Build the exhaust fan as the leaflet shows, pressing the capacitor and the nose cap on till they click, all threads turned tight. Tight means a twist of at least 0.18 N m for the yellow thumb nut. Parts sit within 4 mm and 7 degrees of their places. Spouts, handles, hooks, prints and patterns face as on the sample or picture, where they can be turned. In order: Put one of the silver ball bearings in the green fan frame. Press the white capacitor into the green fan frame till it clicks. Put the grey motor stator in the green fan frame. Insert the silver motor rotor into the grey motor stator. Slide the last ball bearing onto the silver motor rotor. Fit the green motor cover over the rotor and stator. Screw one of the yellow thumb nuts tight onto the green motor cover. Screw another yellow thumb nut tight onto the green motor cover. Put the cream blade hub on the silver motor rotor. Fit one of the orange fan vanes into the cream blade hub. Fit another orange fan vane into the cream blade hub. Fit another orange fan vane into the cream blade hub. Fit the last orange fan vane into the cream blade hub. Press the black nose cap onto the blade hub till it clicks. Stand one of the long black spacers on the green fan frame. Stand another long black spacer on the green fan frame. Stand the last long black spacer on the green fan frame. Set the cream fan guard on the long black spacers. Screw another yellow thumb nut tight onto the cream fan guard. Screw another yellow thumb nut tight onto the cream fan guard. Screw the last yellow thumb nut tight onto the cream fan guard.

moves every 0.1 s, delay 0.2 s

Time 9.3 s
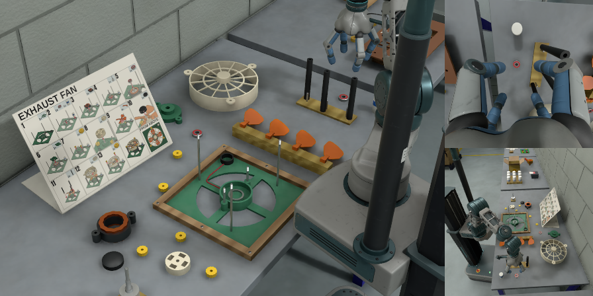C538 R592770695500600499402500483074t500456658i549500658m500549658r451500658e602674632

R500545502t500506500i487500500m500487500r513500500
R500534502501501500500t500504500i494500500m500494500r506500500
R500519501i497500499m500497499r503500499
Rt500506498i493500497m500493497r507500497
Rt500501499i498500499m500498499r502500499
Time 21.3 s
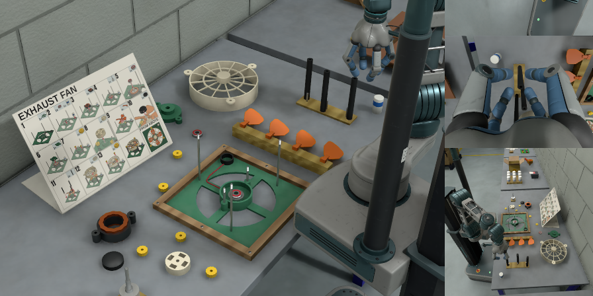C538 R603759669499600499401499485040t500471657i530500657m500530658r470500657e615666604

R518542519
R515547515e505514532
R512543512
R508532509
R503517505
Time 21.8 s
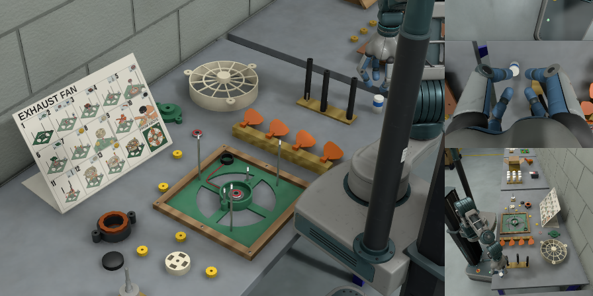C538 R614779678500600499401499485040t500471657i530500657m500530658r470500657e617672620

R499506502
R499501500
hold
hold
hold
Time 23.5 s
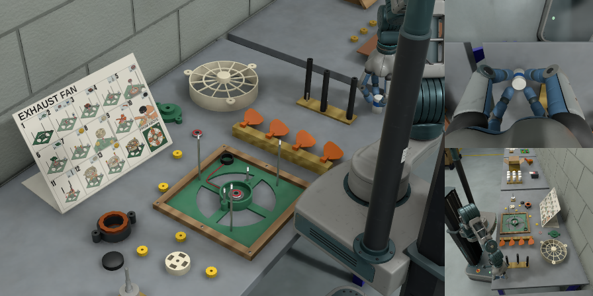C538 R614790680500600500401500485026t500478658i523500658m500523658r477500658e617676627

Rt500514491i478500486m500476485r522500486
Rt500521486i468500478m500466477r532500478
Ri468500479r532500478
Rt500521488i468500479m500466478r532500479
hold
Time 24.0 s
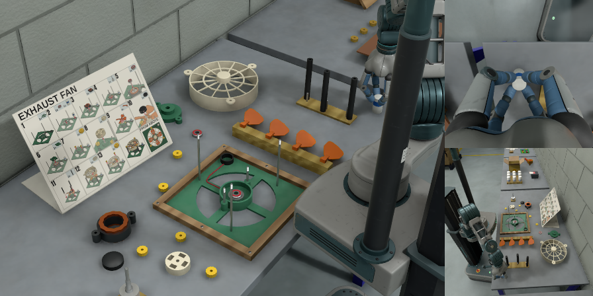C538 R614790680500600500401500485022t500480656i521500656m500521657r480500657e617676627

Rm500466477
hold
R498492499
R494479497
R490465494
R486455492
R484450492
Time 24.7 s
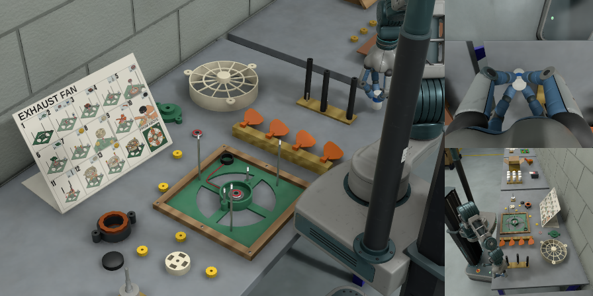C538 R612782679500600500401500485022t500480656i521500656m500521657r480500657e616673621

R483449491
R482449491
R481451490
R478460489
R473474486
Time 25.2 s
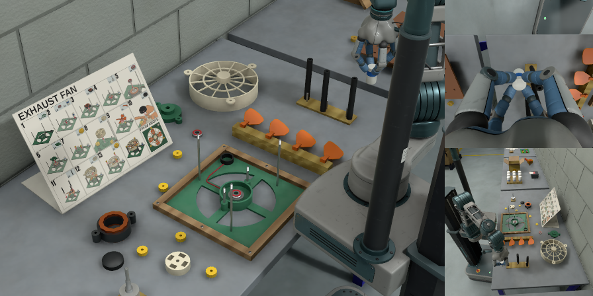C538 R603755674500600501401500485022t500480656i521500656m500521657r480500657e614667606

R466488483e497498489
R459498479
R455506476
R453513476
R453517476
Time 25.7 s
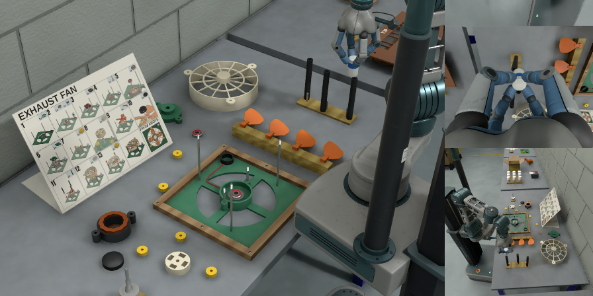C538 R587749665500600501401500485022t500480656i521500656m500521657r480500657e612666600

R454518476
R454518476t500520489i467500478m500465477r532500478
R455518476
R455518476
R454518476
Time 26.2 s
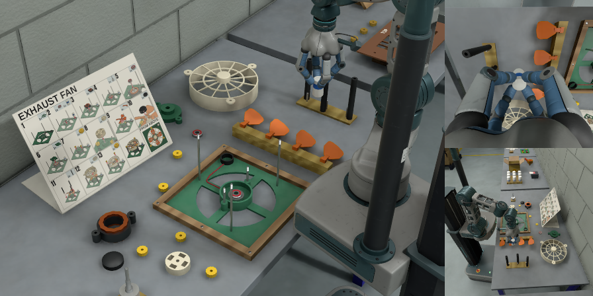C538 R562758652500600500401501485022t500480656i521500656m500521657r480500657e605666600

R454518476
R455518476
R455517476
R454518476
R454518476
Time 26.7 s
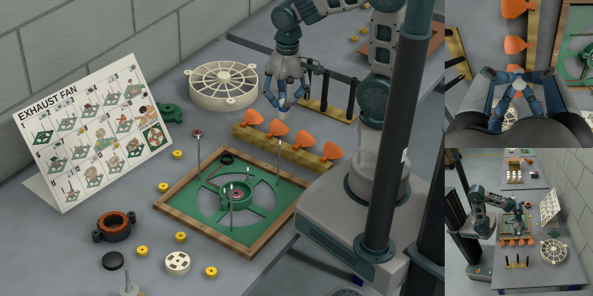C538 R538768639501600500401501485022t500480656i521500656m500521657r480500656e592666605

R454518476
R455517476
R455517477e459510502
R460517479e463511501
R469516484
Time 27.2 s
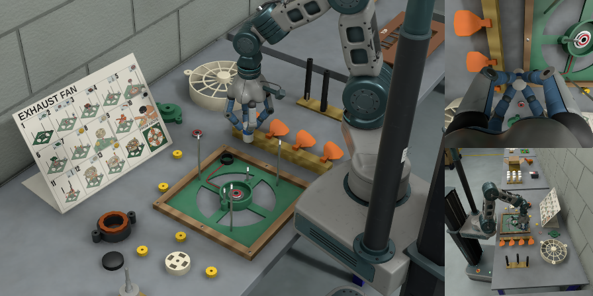C538 R514778627501600500401501485022t500480656i521500656m500521657r480500656e570668608

R480511490
R492505496
R499500499
hold
hold
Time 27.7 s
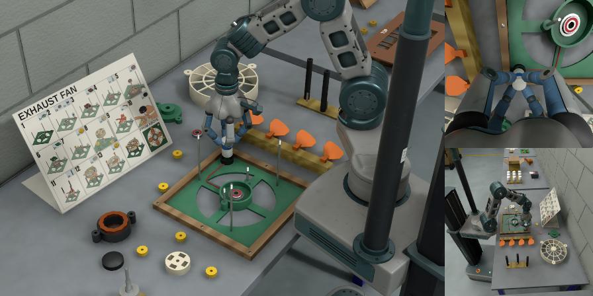C538 R502783620500600500401500485022t500480656i521500656m500521657r480500656e556672608

hold
R500502500
R499505500
R499508500t500519490i467501478m501465476r532501478
R500508500
R500505500
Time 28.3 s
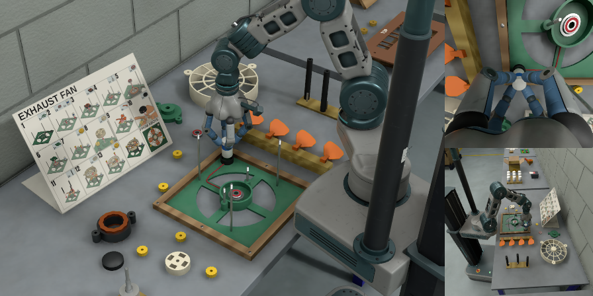C538 R501785620500600500401500485022t500480656i521500656m500521657r480500656e555673608

hold
hold
R501504500t500523487i462501472m501461471r537501473
R501507500t500525485i459501469m501458467r540501470
R500509500i459501468m501457467r540501469
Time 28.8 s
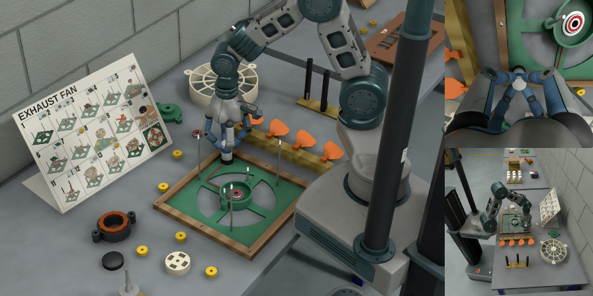C538 R502787620500600500401500485022t500480656i521500656m500521657r480500656e554673609

R500509500m501457466r540501468
R500509500m501457466r540501468
R500512500
Rt500527482i459500469m500458468
R500512500
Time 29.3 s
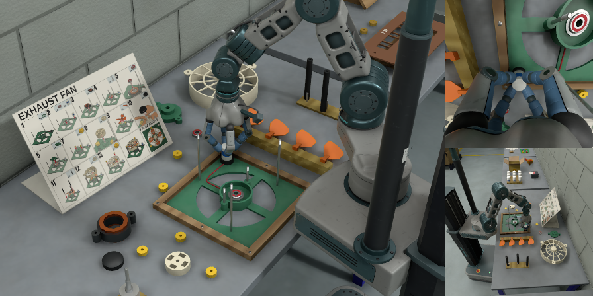C538 R502789620499600500401499485022t500480656i521500656m500521657r480500656e552674609

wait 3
R500508500
R500505500
R500501500
R500499500
R500498500
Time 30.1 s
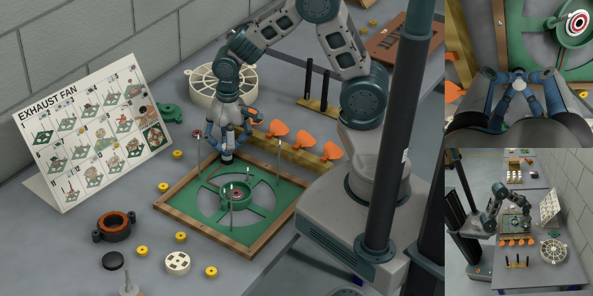C538 R502789620499600500401499485022t500480655i521500656m500521657r480500656e553674609

hold
hold
R500499501t500514493i477500487m500476487r523500487
Rt500501500i500500499m500501500r500500499
Rt500498500i502500500m500502500r498500500
R500500500t500497500i503500500m500503500r497500500
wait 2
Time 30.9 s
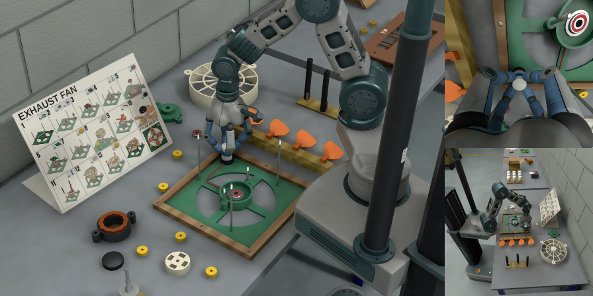C538 R502789620500600500401500485026t500478656i523500656m500523657r478500656e553674609

hold
hold
R499490499500499500500m500501500r499500500
R497478498t500493501i506500501m500507500r492500501
R491466492500496500500t500480501i519500501m500519500r480500501
R485460485500493500500t500469501i530500501m500530500r469500501
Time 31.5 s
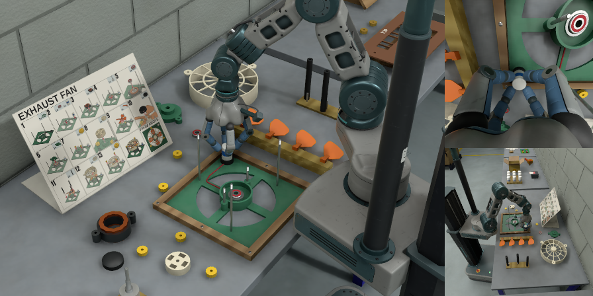C538 R501788620500600500401500485030t500476656i525500656m500525657r476500656e553673609

R481456481500492499500
R480455480500492499500t500486500i516500500
R479458480500491500500
R478464479500490500500
R473477474500488499500
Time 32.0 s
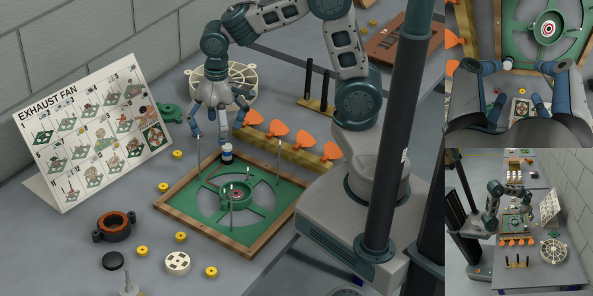C538 R494766613500600500403500474090t500445657i554500658m500554657r446500658e558669604

R466489468500486499500
R461497463500484500500
R461500462499484500500
R464508464499484500500
R466517467500485500500
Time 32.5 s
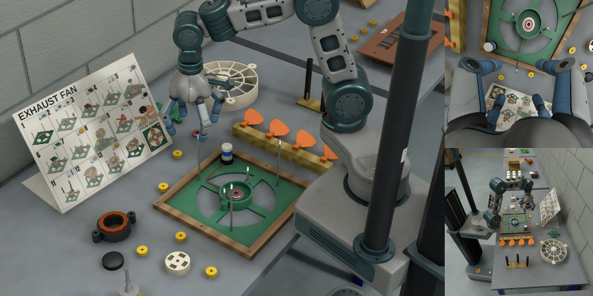C538 R478755598500600500412501452093t500444657i556500658m500556657r444500657e548670598

R466524467500486501500
R466527467500486501500e465519483
R466528468500486501500e465522482
R467528468500486501500e465522480
R467528467500486501500e466524479
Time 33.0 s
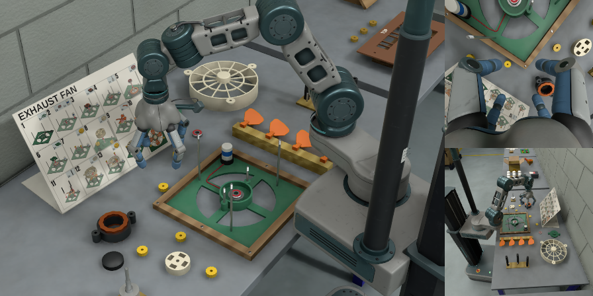C538 R460764580501600500429501430093t500444657i556500658m500556657r444500657e527678589

R466528467500486501500
R466529468500486501500
R467528469500486501500
R473525474500488501500
R481519482500492501500
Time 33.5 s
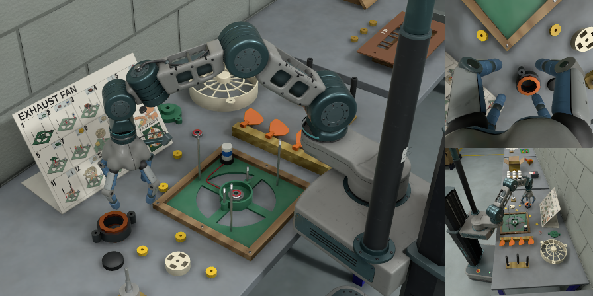C538 R442779562501600500450501414093t500444657i556500658m500556657r444500657e508692577

R490511492500496501500
hold
hold
R500499500
hold
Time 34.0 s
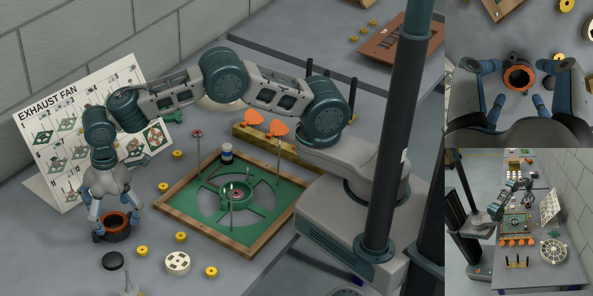C538 R433788554501600500462501408093t500444657i556500658m500556657r444500657e499701570

hold
hold
R500509500
R499518499
R500520499
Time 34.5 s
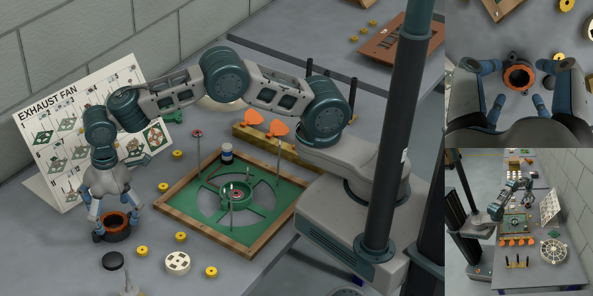C538 R433788554500600500461500408093t500444657i556500658m500556657r444500657e499701570

R500515500
R501508501
R500503500
hold
hold
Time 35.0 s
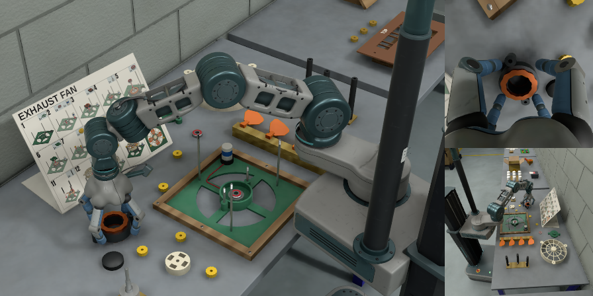C538 R433796554500600500461500408093t500444657i556500658m500556657r444500657e498704570

Rt500506500i494500500m500494500r506500500
Rt500512500i488500500m500488500r512500500
Rt500512500i488500500r512500500
Rt500506499i490500498m500490499r510500498
Rt500513497i479500494m500479495r521500495
Rt500522493i465500487m500465488r534500488
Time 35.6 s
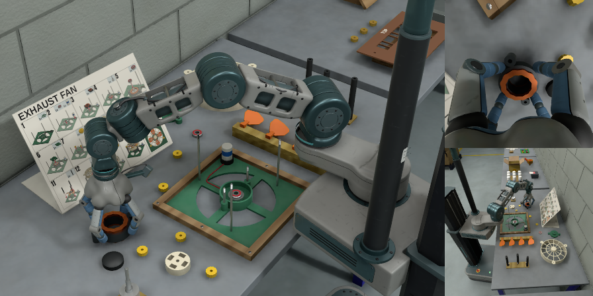C538 R433796553500600500461500408078t500452658i549500658m500549657r452500658e498704570

Rt500524492i462500486m500463486r537500486
Ri463500486
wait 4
R500498500
hold
hold
R507487503500499500500
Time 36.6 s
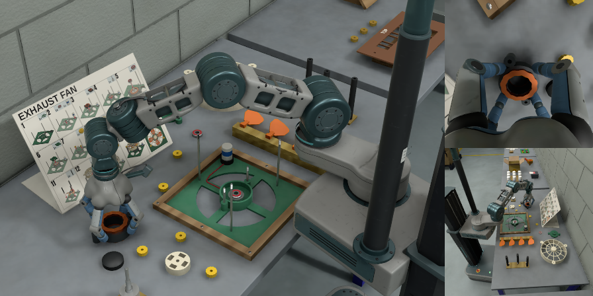C538 R433796553500600500461500408074t500453657i547500657m500547657r454500657e498704570

R517477507
R531471513500497501500
R543472517500496500500
R549475520500495499500
R551478520499495499500
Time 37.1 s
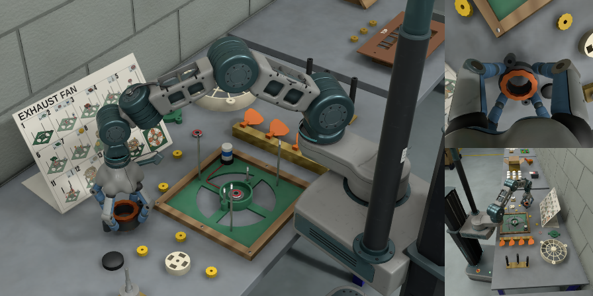C538 R444786558499600500465500406074t500453656i547500657m500547657r454500657e509692575

R552481520500495499500
R553482520500495499500
R552483520500495499500
R552484520500495499500
R552484520500495499500
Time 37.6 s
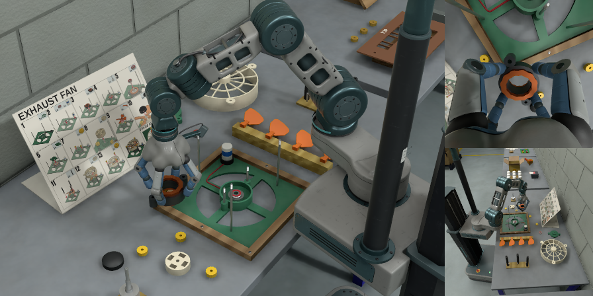C538 R469777568499600500473500404074t500453656i547500657m500547657r454500657e528680584

R553485520500495499500
R553492521500495499500
R551500520500495499500
R542507517500496499500
R531510512500497499500
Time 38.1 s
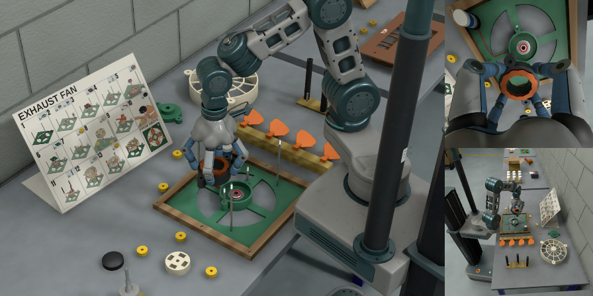C538 R499772580499600500483500402074t500453656i547500657m500547657r454500657e559668595

R516508506
hold
hold
R500498500
hold
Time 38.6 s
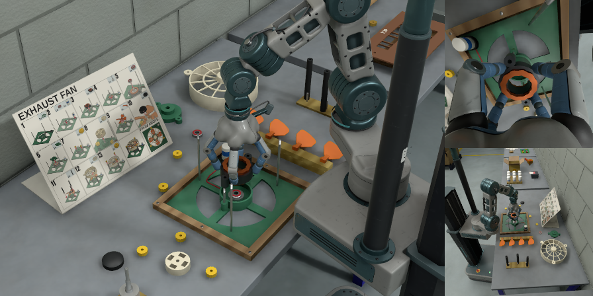C538 R507776583500600500485500401074t500453656i547500657m500547657r454500657e564668597

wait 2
R500501500500501500500
R500504500500503500500
R500506500
R500506499
R500504500
